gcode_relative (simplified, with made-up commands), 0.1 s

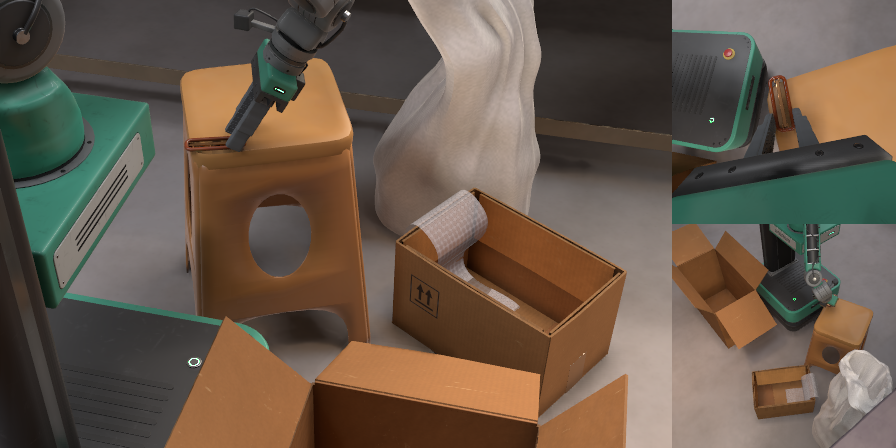R 441 -116 467, -18 49 -85, 94 35 0, 29. Camera -799 -585 1385, 75 19 -64, 24 -97 0

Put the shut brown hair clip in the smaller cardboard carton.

G91 G1 X0.0 Y0.0 Z3.5 A0.0 B0.0 C0.0 S0.0
